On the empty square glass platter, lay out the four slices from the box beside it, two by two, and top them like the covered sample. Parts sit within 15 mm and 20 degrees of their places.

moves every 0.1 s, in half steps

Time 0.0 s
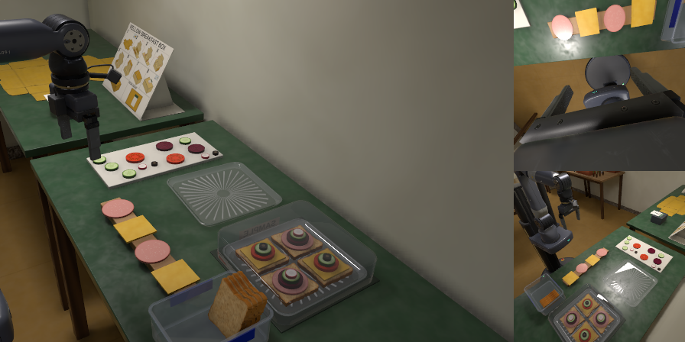C530 R413621472500600500572500431110e355550413

hold
R500496500
R500484500e500484500
R501470498e500468500
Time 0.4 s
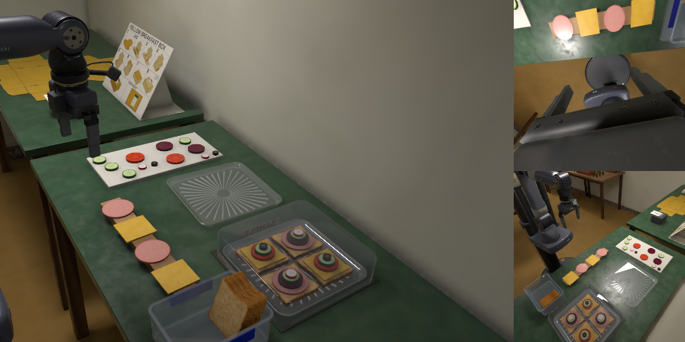C530 R413619472500600500572500431110e355549413

R501456498e500458500
R501448498e498458499
R500450500e498458499
R498454499e500458500
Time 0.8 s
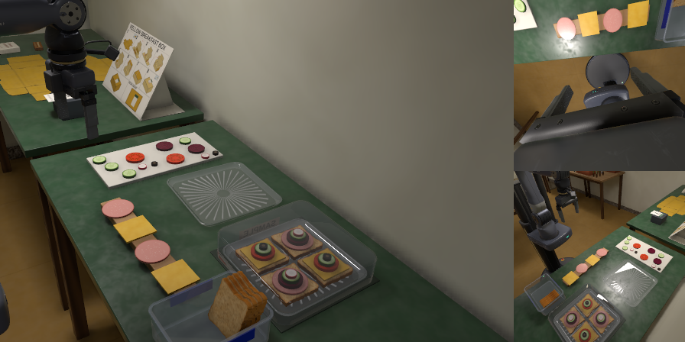C530 R413608472500600500572500431110e354540412

R500460497e500458500
R501458498e500458500
R501460498e500458500
R500458500e500458500
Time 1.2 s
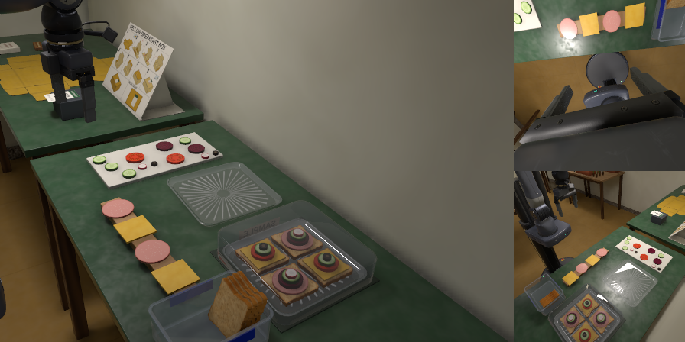C530 R413599472500600500572500431110e354531412

R500458500e500460500
R500460500e500460500
R501472498e502460501
R501486498e502472501
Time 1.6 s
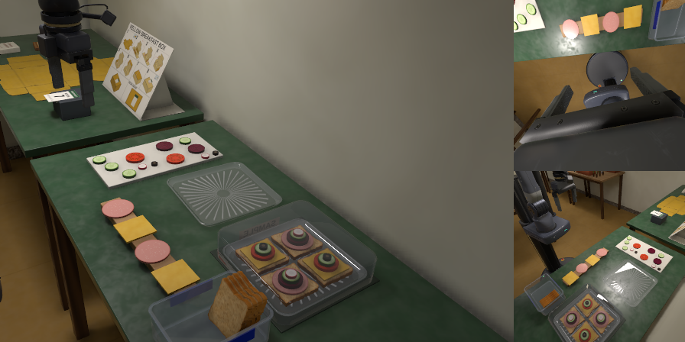C530 R413592472500600500572500431110e354522413

hold
hold
hold
hold
hold
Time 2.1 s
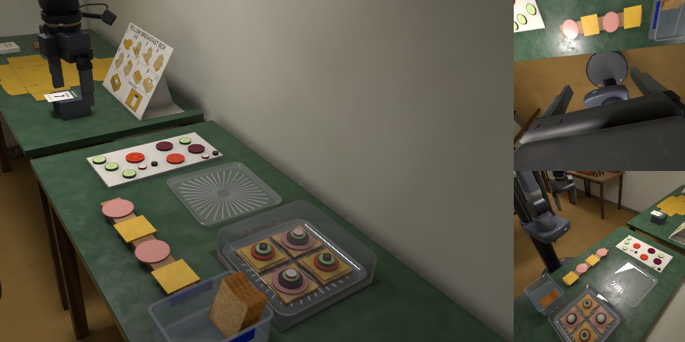C530 R413592472500600500572500431110e355521413

B504503498
B512509494
B522517489
B531524484
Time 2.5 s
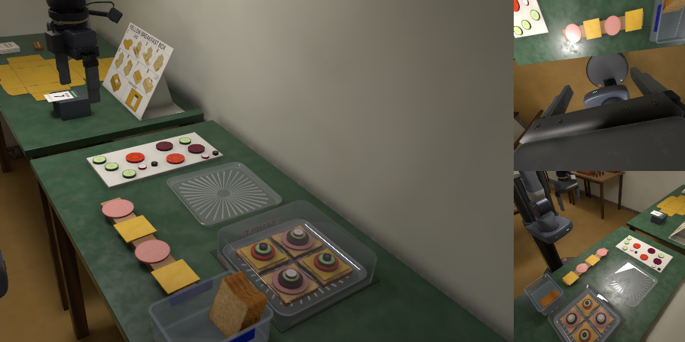C530 R416592478500600500570500429110e355521419

B538530480
B545535476
B549537474
B551539473
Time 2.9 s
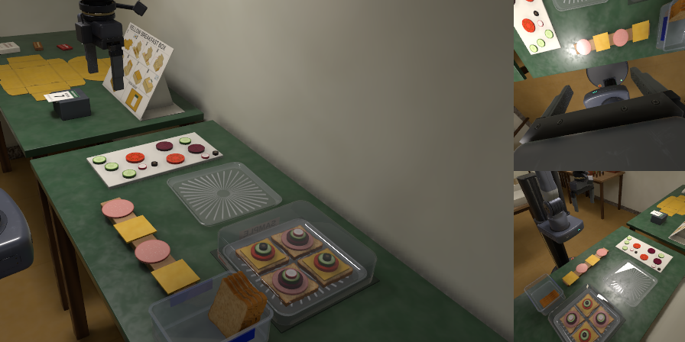C530 R425592498500600500565500424110e360521441

B551539474
B549538474
B544534477
B538529480
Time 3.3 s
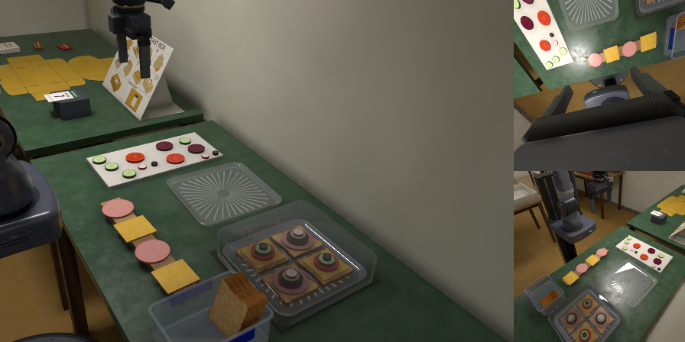C530 R435592517500600500559500419110e366521466

B531524484
B522517488
B513510493
hold
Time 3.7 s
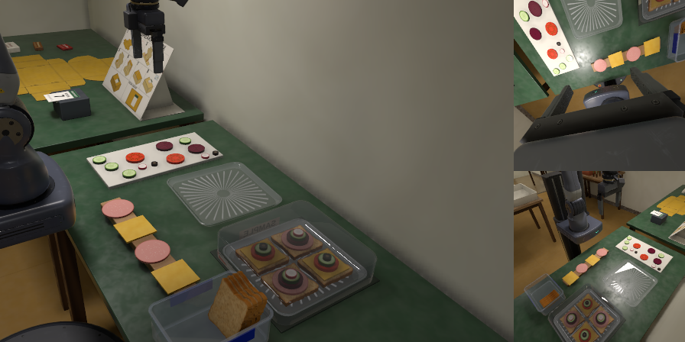C530 R440592525500600500557500418110e370521478

hold
hold
hold
hold
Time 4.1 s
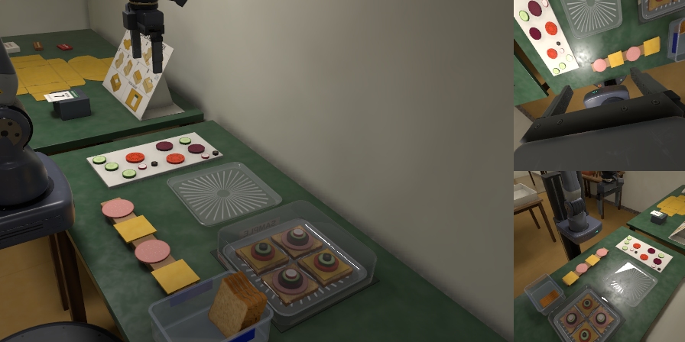C530 R440592524500600500557500418110e370521478

hold
hold
R508510483500500500497
R518522466501500498500
R530538443
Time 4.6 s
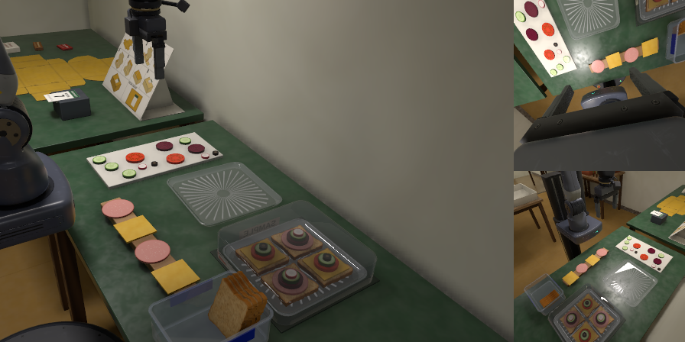C530 R442595520501600501557500418107e370521478

R540550425502500497500
R544558418502500497500
R544558418502500497500
R545556416501498496500
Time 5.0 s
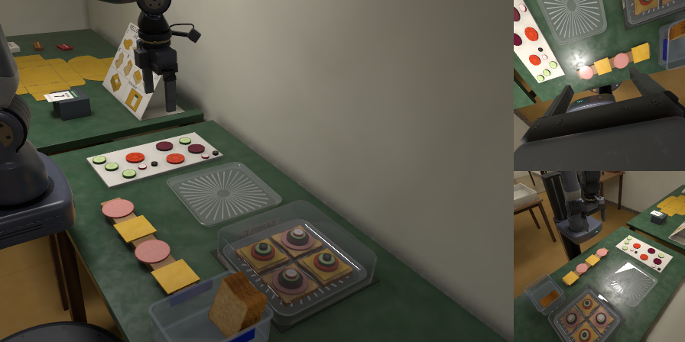C530 R451608502503600503557501418107e373521479

R546556415501498496500
R545558416501500496500
R545558416501500496500
R545558416501500496500
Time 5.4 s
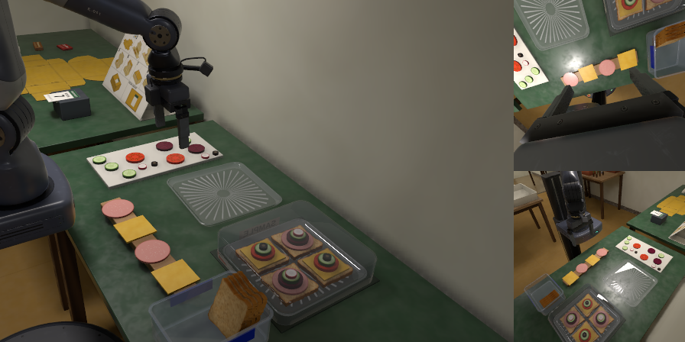C530 R461620484505600504558500418107e382522479

R546558417501500496500
R546558417501500496500
R546556417502500497500
R545556416502500497500
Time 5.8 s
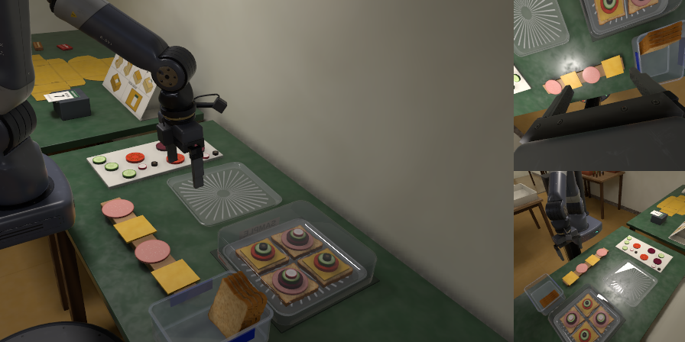C530 R471633466507600506558501418107e396525474

R546558415501498496500
R544558418502498494500
R545558419
R546558417501500496500
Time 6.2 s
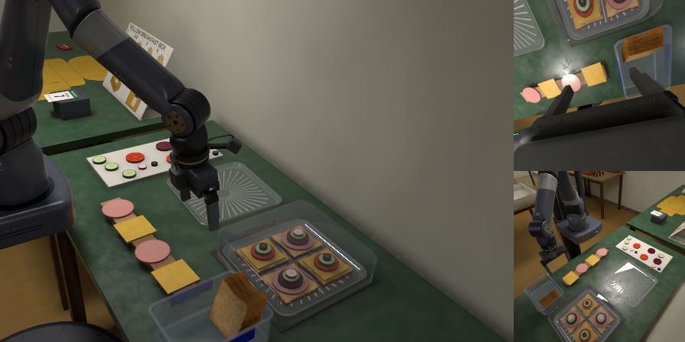C530 R480645448510599508558501419107e411532465

R545558416501500496500
R545556416501500496500
R544554421501500496500
R540552425502500497500
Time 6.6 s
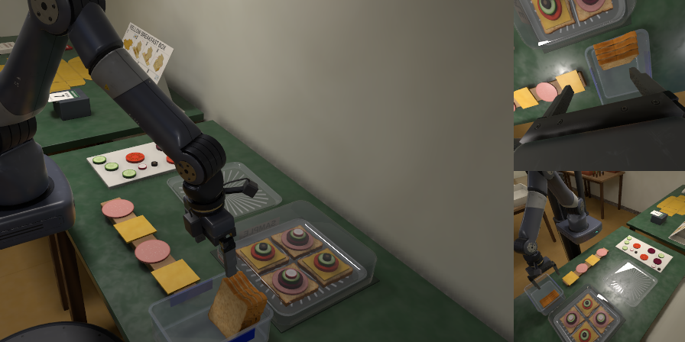C530 R490658430512599509559500419107e424543453

R534546433502500497500
R525532453
R516520472
R507508488
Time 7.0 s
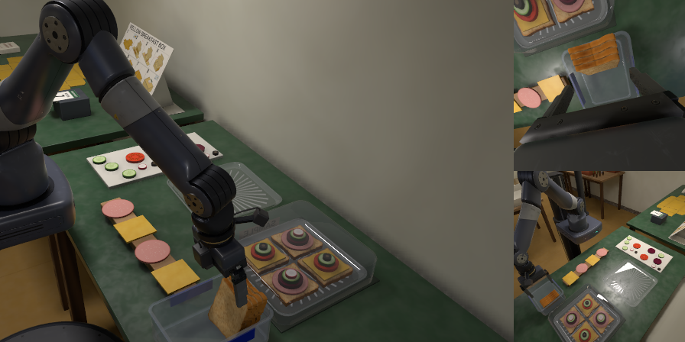C530 R495664421513599510559501419107e430552445

hold
hold
hold
hold
R496498502
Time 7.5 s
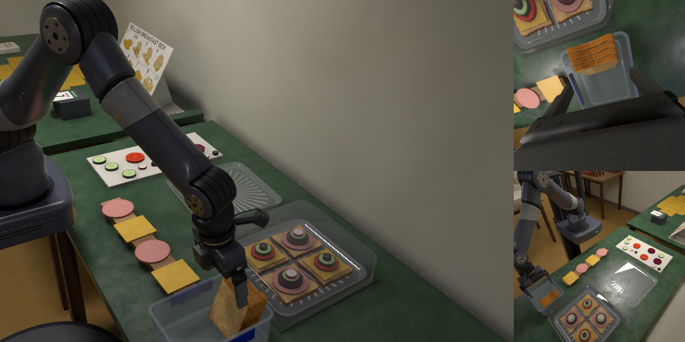C530 R495664421514599510559500419107e430552445

hold
hold
R499498502
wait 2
R505518506
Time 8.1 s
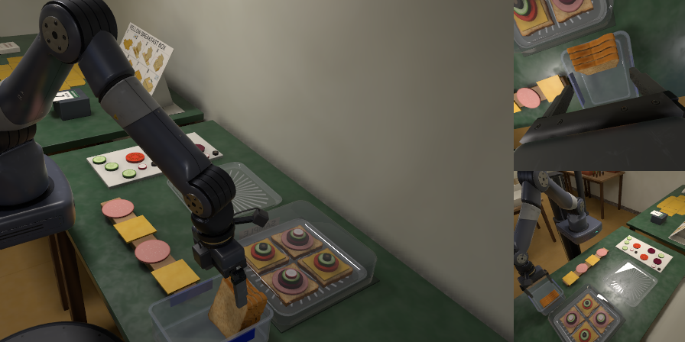C530 R495665421514599510559500419107e430552445

R511538508
R513552510
R511552508
R508546509
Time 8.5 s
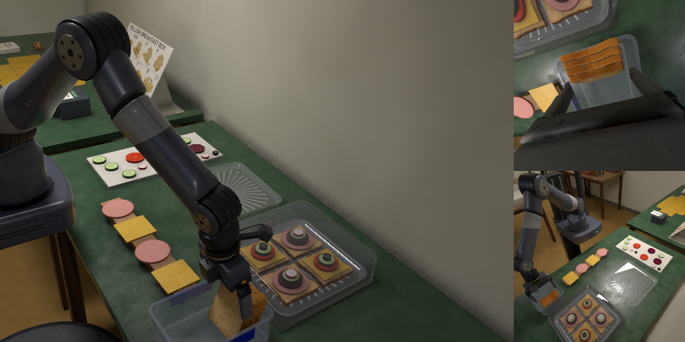C530 R498676423513599510559501419107e435558444

R505536506
R502518504
R499504502
hold
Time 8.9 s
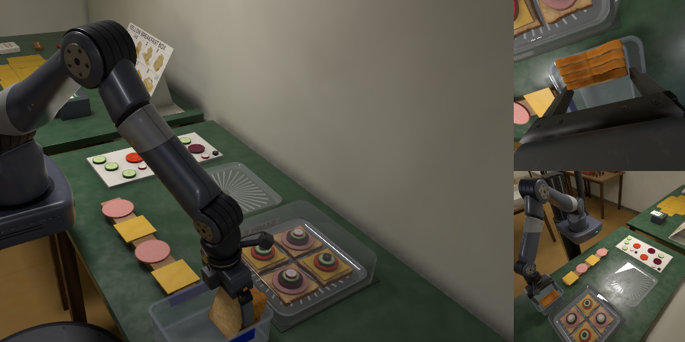C530 R498679424513599510559500419107e438561444

R497498500501498498470
hold
R500500500500500500500
hold
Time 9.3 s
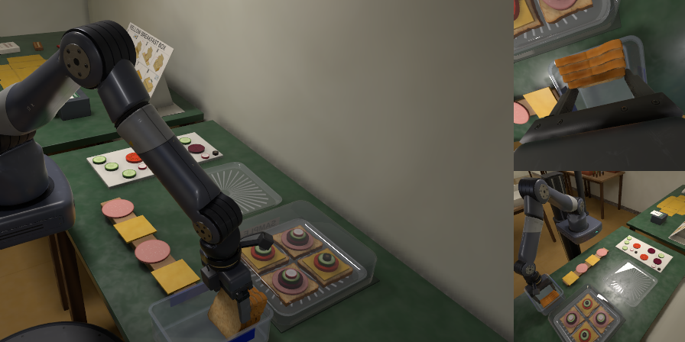C530 R499679424514598511559501419083e437561443

hold
R499498502
R497496500
R491482496
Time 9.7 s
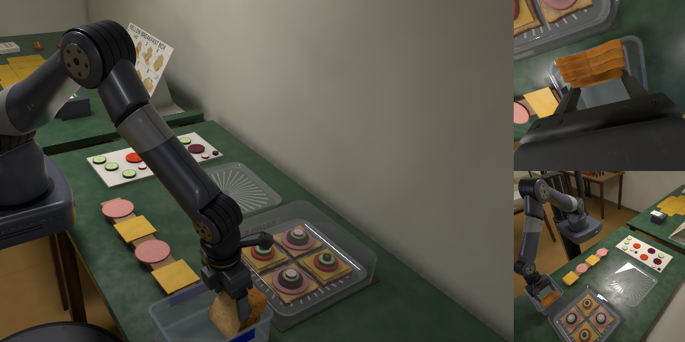C530 R498679424514598511559501419077e437561443

R484462491
R486436492
R492414494
R495402496
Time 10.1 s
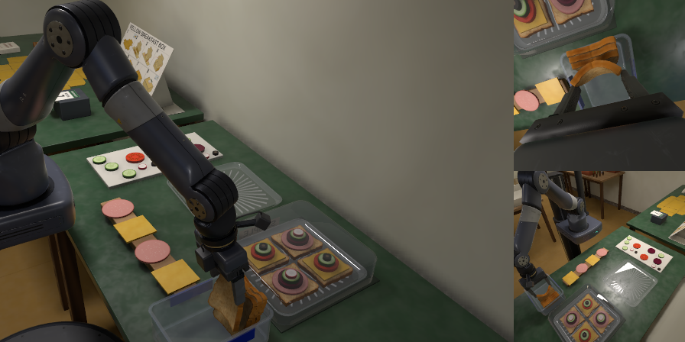C530 R496664422514598511559500419077e431553445

R496406499
R496426499
R497454500
R500478500
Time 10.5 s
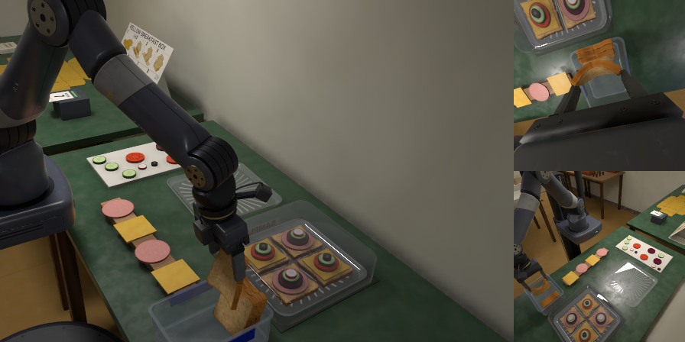C530 R496650422514598510559500419077e425546448

hold
hold
hold
hold
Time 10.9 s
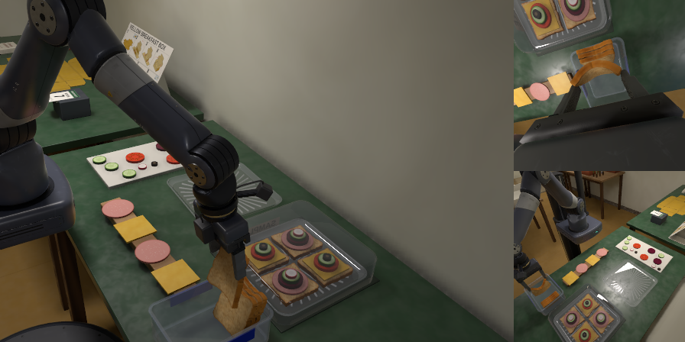C530 R496650422514598511559501419077e425546448

hold
hold
hold
R496488515
